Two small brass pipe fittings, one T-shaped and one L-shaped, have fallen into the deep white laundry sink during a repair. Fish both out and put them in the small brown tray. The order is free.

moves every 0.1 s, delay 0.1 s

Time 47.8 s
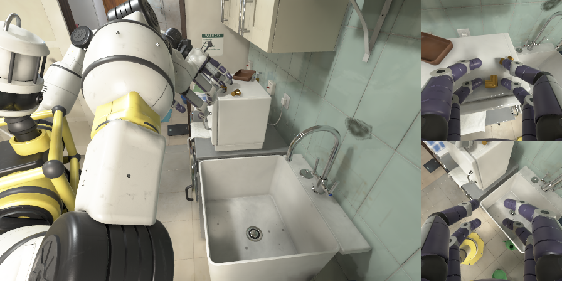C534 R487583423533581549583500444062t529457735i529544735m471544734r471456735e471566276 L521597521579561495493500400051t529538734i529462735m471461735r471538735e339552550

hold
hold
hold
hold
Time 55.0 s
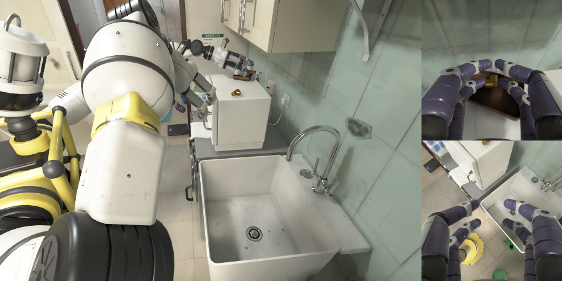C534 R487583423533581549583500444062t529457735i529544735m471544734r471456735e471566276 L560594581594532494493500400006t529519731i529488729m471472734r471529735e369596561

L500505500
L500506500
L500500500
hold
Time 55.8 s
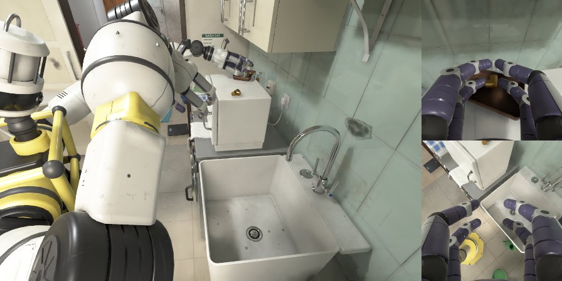C534 R487583423533581549583500444062t529457735i529544735m471544734r471456735e471566276 L560595581594532493493500400006t529519731i529488729m471472734r471529735e369595561

hold
hold
hold
hold
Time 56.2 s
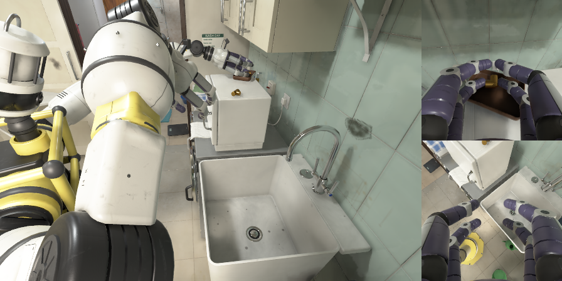C534 R487583423533581549583500444062t529457735i529544735m471544734r471456735e471566276 L560595581594532493493500400006t529519731i529488729m471472734r471529735e369595561

hold
hold
hold
hold
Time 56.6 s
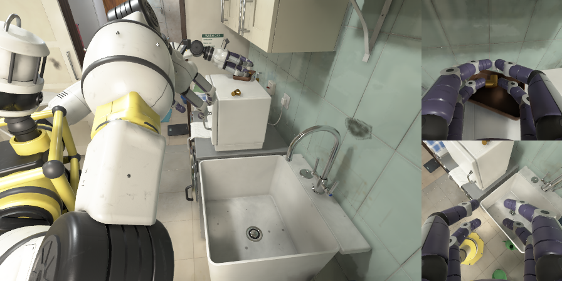C534 R487583423533581549583500444062t529457735i529544735m471544734r471456735e471566276 L560595581594532493493500400006t529519731i529488729m471472734r471529735e369595561

hold
hold
hold
hold
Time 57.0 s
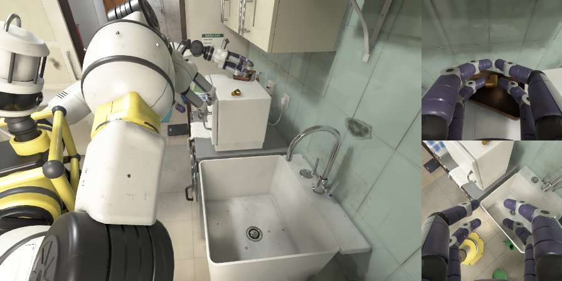C534 R487583423533581549583500444062t529457735i529544735m471544734r471456735e471566276 L560595581594532493493500400006t529519731i529488729m471472734r471529735e369595561

L501500500t500501500i500499500m500515495r500484494
L501499500t500506501i500491502m500508497r500492496
L500498500t500516503i500479505m500495500r500504499
L499497500t500520503i500473505m500487500r500512500
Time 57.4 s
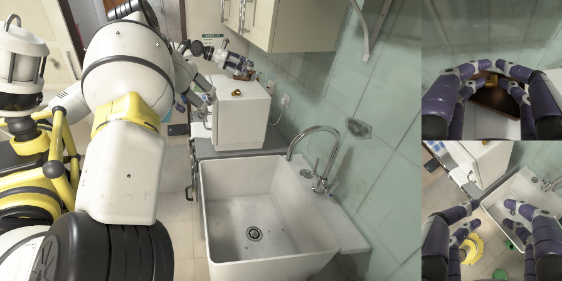C534 R487584423533581549583500444062t529457735i529544735m471544734r471456735e471566276 L560595581594532493493500400020t529526732i529480731m471471734r471530734e369595560

L497494499499499501500t500516503m500486501r500513501
L494490496499498503500t500508501i500488501r500510501
L488485487499495505500m500496500r500504500
L483482477498492507500
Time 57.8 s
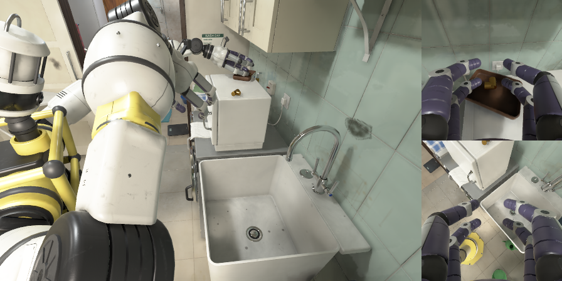C534 R487584423532581549583500444062t529457735i529544735m471544734r471456735e471566276 L558591579593535496496498400057t529541735i529459734m471458735r471542734e367590560

L481484463497489509500
L481488454497488512500
L484493448496486513500e495440454
L486494447496485513500
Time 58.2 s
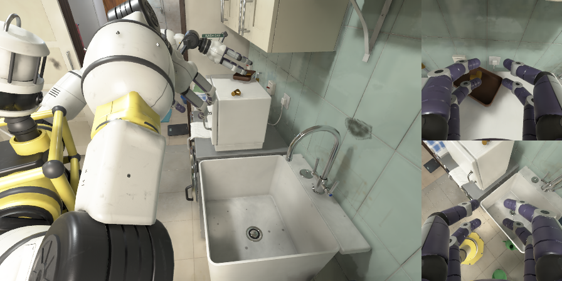C534 R487583423532581549583500444062t529457735i529544735m471544734r471456735e472566276 L551587565589545507510494401058t529542735i529458734m471458734r471542734e360573554

L488494443496484512500e510460446
L489495444497483512500r500499500e516474449
L490497445498483511500e521481449
L490497444499483510500e522482443
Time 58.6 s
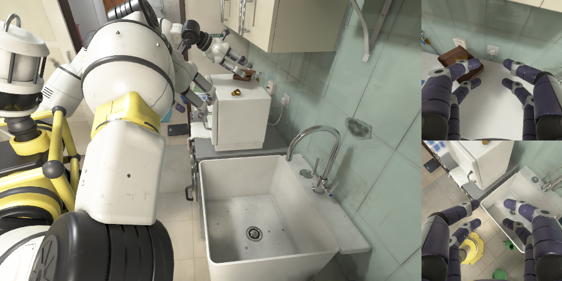C534 R487583423532581548583500444062t529457735i529544735m471544734r471456735e471566276 L545586544578558523534491406058t529542735i529458734m471458734r471542734e362556534

L489497443500483509500e525488441
L490497442500482508500e529495441
L491499443500481508500
L492498448501482507500
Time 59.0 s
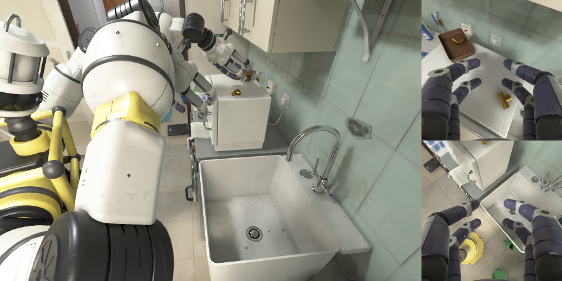C534 R487583423533581548583500444062t529457735i529544735m471544734r471456735e471566276 L539585520562566541559494420058t529542735i529458734m471458734r471541734e372550507

L493501455502485505500e529510444
L496505468502487503500e526516460
L499510484502491503500e522517477
L501512493502494502500e516514487
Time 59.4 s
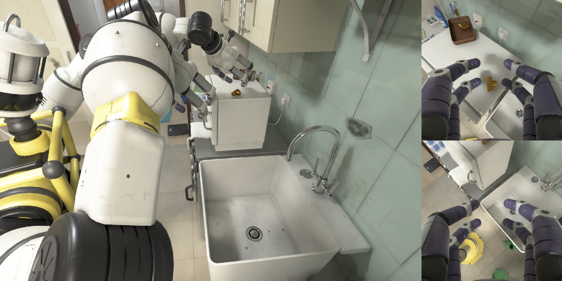C534 R486583423533581548583500444062t529457735i529544735m471544734r471456735e471566276 L536585507552568552573498431058t529542735i529458734m471458734r471541734e380552492

L501508497501497501500e509508494
hold
hold
hold
